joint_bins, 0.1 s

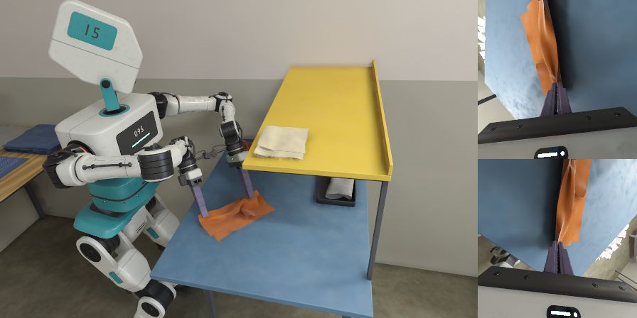R joints 98 -5 -108 111 79 -96 65, 352 -8 43, 37 -30 -88, 68 -55 48, 2. L joints 66 55 -75 121 63 -67 -63, 475 144 43, 37 -30 -88, -68 55 -48, 3. Torso joints 290. Base. Camera 887 -815 841, -36 77 -52, 92 37 -9

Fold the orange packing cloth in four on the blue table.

126 126 127 127 127 129 130 0 126 131 127 130 126 130 127 12 128 128 128 128
